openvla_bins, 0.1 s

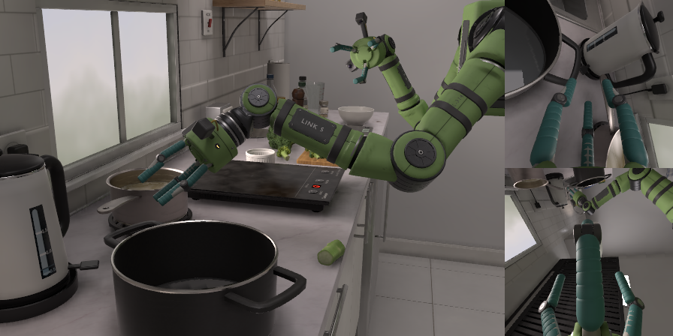R 250 -275 1307, -52 30 -80, 82 46 -35, 102. L -159 37 867, -74 63 -21, -58 -77 -26, 47. Camera 422, 0 -96 -27

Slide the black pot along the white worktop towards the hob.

128 128 128 128 128 128 255 125 132 125 135 122 120 117
